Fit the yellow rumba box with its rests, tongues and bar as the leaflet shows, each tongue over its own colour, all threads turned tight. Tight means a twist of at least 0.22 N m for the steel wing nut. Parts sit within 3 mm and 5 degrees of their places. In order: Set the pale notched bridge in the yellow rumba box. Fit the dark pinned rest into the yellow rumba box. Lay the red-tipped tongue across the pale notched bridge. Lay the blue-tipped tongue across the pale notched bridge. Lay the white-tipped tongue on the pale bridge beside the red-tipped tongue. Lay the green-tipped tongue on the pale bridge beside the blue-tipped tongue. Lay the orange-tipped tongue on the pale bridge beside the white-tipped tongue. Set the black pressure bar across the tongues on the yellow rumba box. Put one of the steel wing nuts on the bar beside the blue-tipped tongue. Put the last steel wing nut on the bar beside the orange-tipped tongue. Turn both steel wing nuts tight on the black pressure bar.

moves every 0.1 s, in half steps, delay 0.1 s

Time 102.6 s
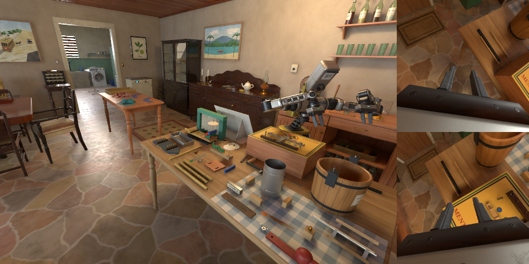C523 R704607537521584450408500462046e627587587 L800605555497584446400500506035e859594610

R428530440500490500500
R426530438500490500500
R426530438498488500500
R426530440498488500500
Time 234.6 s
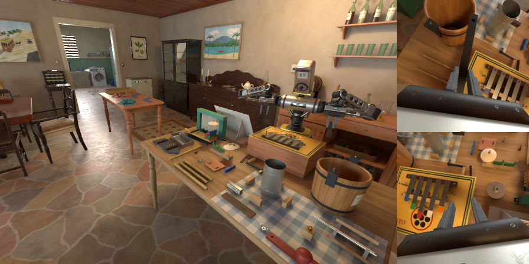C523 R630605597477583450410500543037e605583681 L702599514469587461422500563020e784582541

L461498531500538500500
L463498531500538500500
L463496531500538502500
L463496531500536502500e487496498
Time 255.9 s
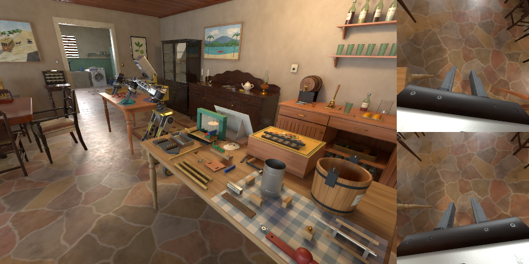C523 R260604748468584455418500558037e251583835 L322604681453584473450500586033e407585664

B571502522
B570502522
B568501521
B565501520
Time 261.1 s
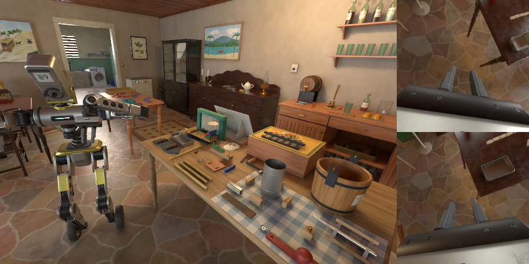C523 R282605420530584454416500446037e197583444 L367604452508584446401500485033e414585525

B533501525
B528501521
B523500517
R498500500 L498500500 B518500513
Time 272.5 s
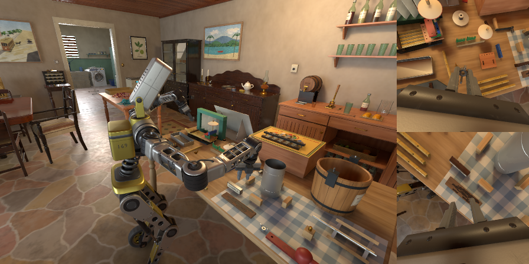C523 R560641431497597523599500512032e500596381 L490606565551585513525500403017e416585607

R541542432487464496500e512502512 L497484507
R541542432487464496500e515502516
R541542434489464494500e515506516
R539544434489464494500e517506517
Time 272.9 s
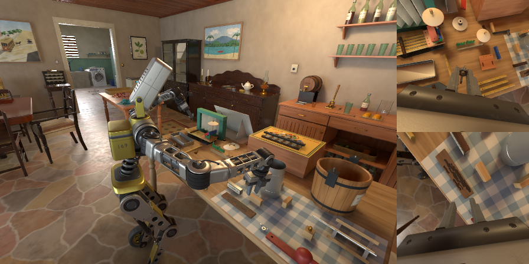C523 R568650416495599513592500538032e504597384 L490604566553584513524500403017e415585608

R541544434489462494500e518508521
R541542434488462492500
R540540438488466492500
R536536443490468492500
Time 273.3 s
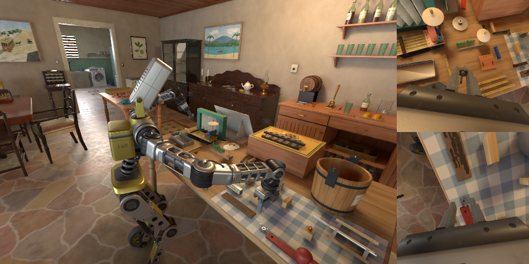C523 R577659402497600504579500561032e507599389 L490604566552584513524500403017e415585608

R529528456493476493500
R517518472495484497500
R508508486498492498500
hold
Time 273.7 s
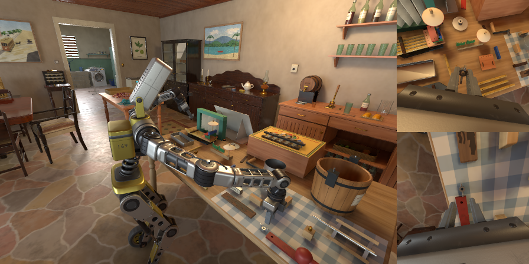C523 R581664395500600500570500571032e510600392 L490604566552584513524500403017e415585608

hold
hold
hold
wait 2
R497510505500502500500
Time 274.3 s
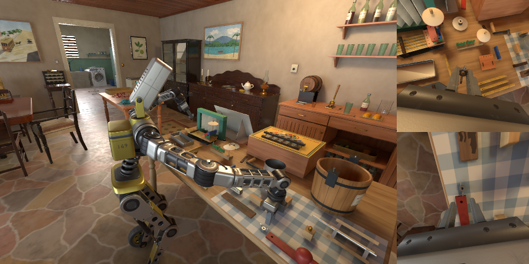C523 R581664395500600500570500571032e510600392 L490604566552584513524500403017e415585608

R492522510500504500500
R488542514500508500500
R487556517502508500500
R490560512502506500500
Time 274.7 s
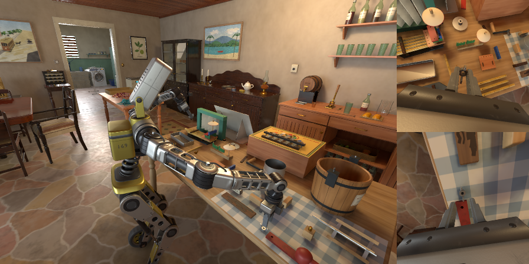C523 R579672398500600500573500568032e508603391 L490604566552584513524500403017e415585608

R495552505
R498538502
R500524500
R502510500
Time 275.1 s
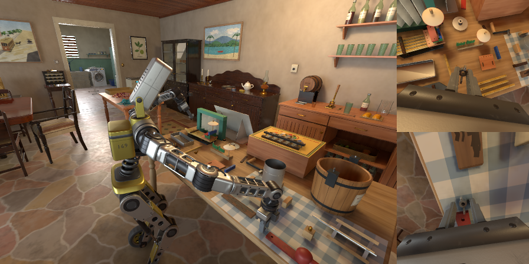C523 R578681398500600500574500567032e509607392 L490604566552584513524500403017e415585608

hold
hold
R500500500500500500468
hold
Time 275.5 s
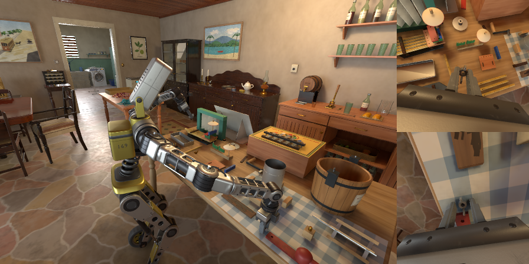C523 R578681399500600500574500567017e509607392 L490604566552584513524500403017e415585608

hold
hold
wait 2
R500486500
R498468502
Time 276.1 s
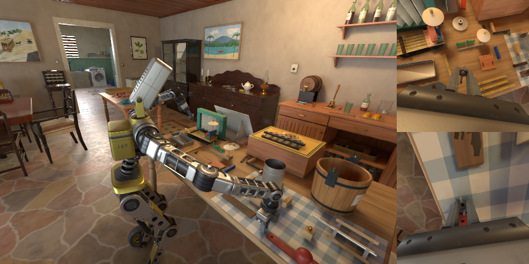C523 R578680399500600500574500567017e509606392 L490604566552584513524500403017e415585608

R492442512500506502500
R484426523503512504500
R473430539507522505500
R465442555509530506500
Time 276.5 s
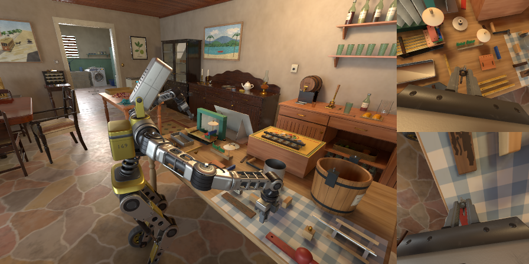C523 R575667404498600503580500560017e506601387 L490604566552584513524500403017e415585608

R460450562509534506500
R461452564511536506500
R461454564513536506500
R463454564513534506500
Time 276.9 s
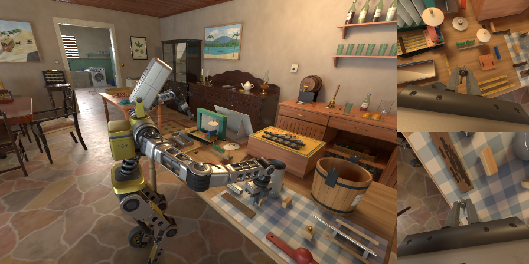C523 R567656417496599512593499537017e502598383 L490604566552584513524500403017e415585608

R463454564511534506500
R463452564513534504500
R463452564513534502500
R463452564513536502500
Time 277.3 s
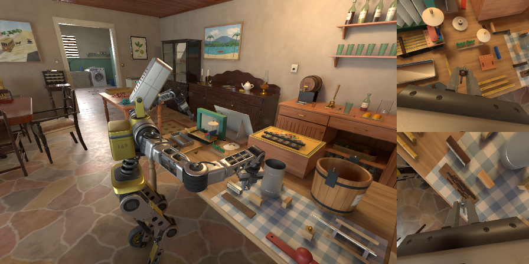C523 R558645431498598521599499512017e499596380 L490604566552584513524500403017e415585608

R465454563513536502500
R465452563513534502500
R465452563512534500500
R465452563514534498500
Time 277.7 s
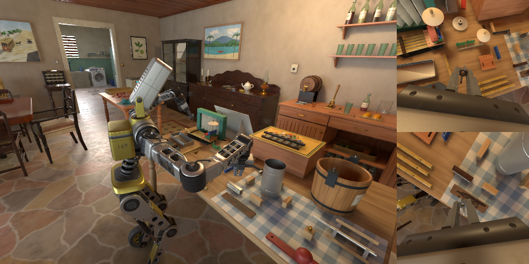C523 R551635445505595530599499486017e498595378 L490604566552584513524500403017e415585608

R466454561514536498500e502488500
R466452561512536498500e507488505
R467452563512534498500e510490510
R467452563511534496500e515490516
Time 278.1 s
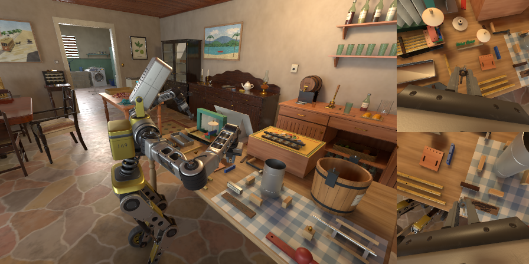C523 R543625459516592536592499461017e499593379 L490604566552584513524500403017e415584608

R466452561511534496500
R466452561511536494500
R468452561511536494500
R468452559509534494500
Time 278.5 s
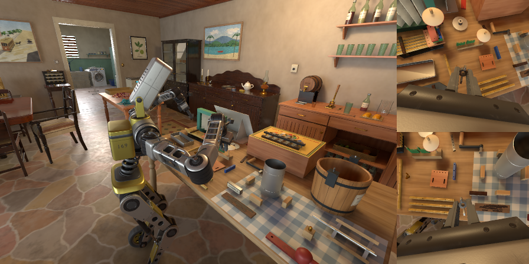C523 R536614472530588537578500438017e505590385 L490604566552584513524500403017e415585608

R470454556509532492500
R471458552509530492500
R478470536505524495500
R488480523504514497500
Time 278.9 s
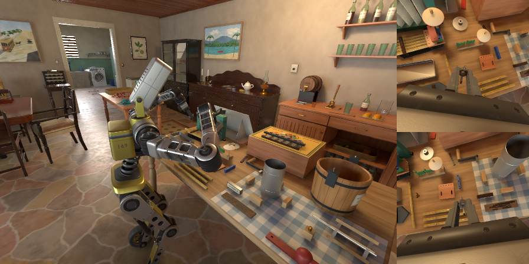C523 R530605483542584534563500423017e513585397 L490604566552584513524500403017e415585608

R494492511502506498500e505484515
R498498502
hold
hold
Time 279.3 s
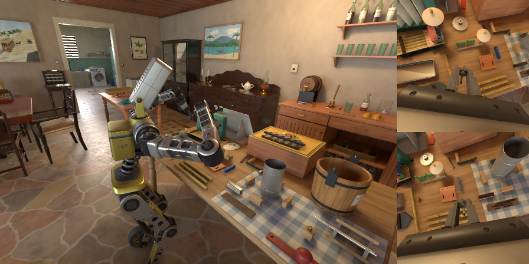C523 R529604484544583534561500421017e513583398 L490604566552584513524500403017e415585608

hold
B498500504
B495500511
B492500520
B489500528
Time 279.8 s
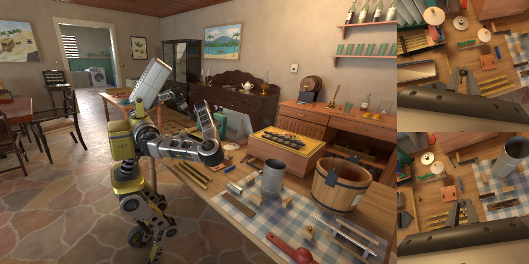C523 R528604486543584534563500422017e514583401 L487604567552584514526500403017e409585607

R498500502 L498500500 B486500535
B484499542
L496498501 B481499549
B478499556
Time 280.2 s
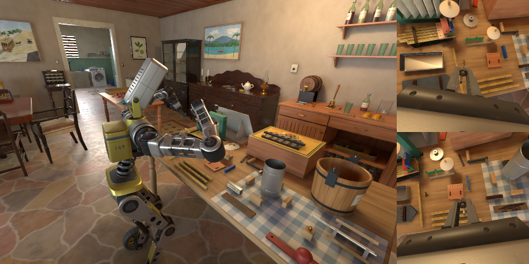C523 R521604496539584539571500430017e517583411 L471604572550584520537500407017e387585602

B476499562
R498498500 B474498567
L500500500 B472498571
R500500500 B471498574
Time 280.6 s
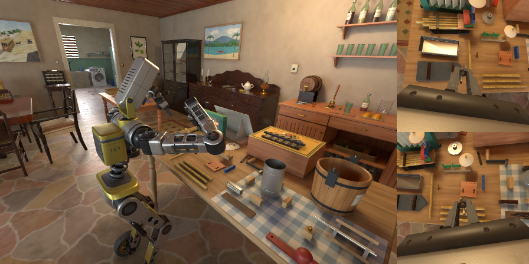C523 R506604511530584546584500445017e519583427 L442604576545584529554500416017e353585588

B470498578
B469497580
B468497582
B468498583
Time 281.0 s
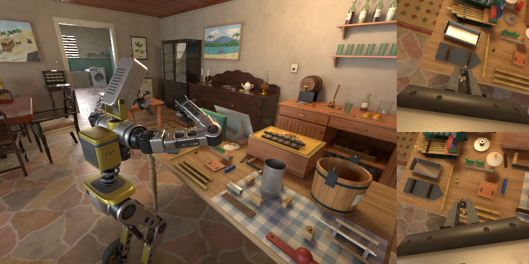C523 R485604525519584552594500466017e517583447 L407604573537584539572500431017e317585563

B468498582
B469498581
B469497580
B470498577
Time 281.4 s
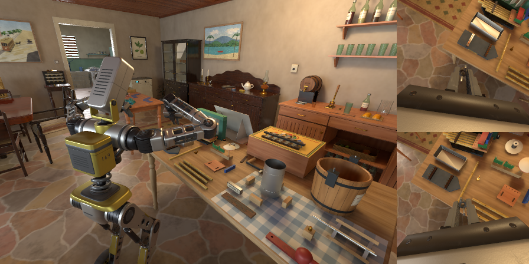C523 R459604534505584555600500491017e510583466 L372604561526584547587500451017e288585529

B471498574
B473498570
B475498565
B477499559
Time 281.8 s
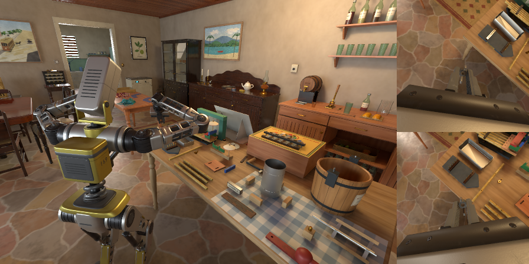C523 R436604536493584554599500513017e501583481 L345604543515584552596500472017e270585495

B479499553
B482499547
L502500502 B485499540
B487500533
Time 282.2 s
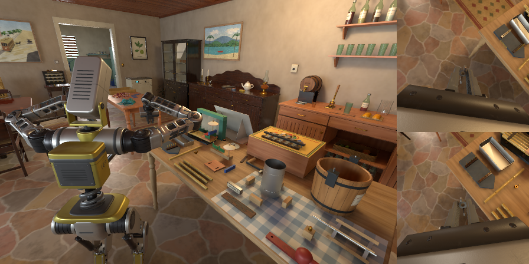C523 R419604534485584553596500528017e493583489 L328604527507584554599500487017e262585470

R502500500 B490500525
L500500500 B493500517
L502500502 B497500509
R502500502 B501500505
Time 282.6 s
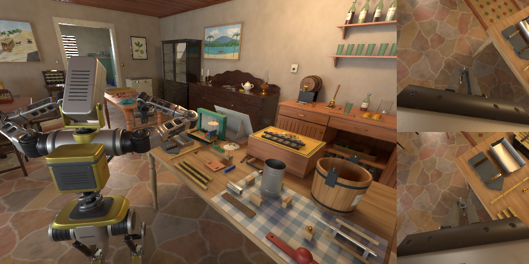C523 R412604532481584552594500535017e489583492 L322604519503584554600500494017e260585460

B508500507
B516500514
B525501522
R496502503 B532501530
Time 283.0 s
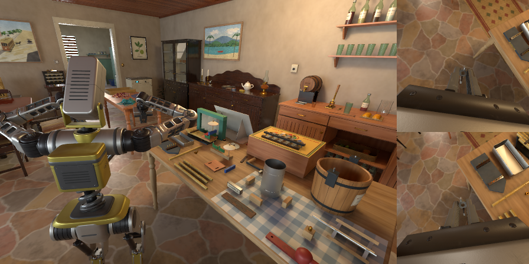C523 R408604538479583551593500538017e485583502 L319604522501584554600500497017e258585461

B540501538
L498500500 B547502544
B553503549
B557503554
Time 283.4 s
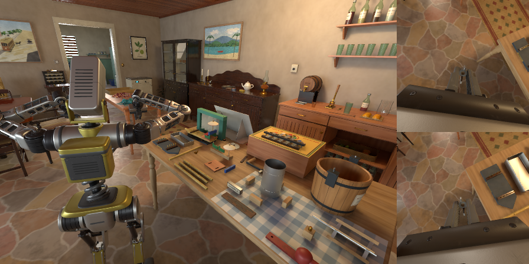C523 R390604558473583548587500549017e470583535 L303604532495584554600500509017e249585464

B562503559
B566504562
L498502500 B568504564
B569504565
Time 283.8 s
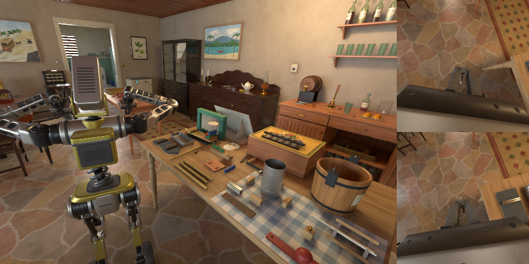C523 R359604584465584543577500564017e441583576 L278604543485584552596500527017e237585466

B570504566
B570504565
R498500500 B568504564
B565504561
